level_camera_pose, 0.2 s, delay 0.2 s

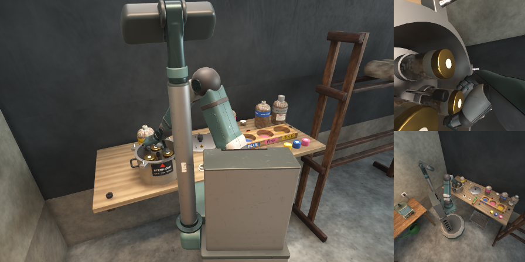R -253 634 1029, 7 81 58, -99 1 12, 66, tips 15 6 124, 23 87 126, 7 87 126. Base. Camera 762, -2 46 89, 100 4 0
R437659507507581558401501512066t500500500i500500500m500500500 B500500500

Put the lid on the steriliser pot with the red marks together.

R437658507507581558401501512063t500503500m500496500
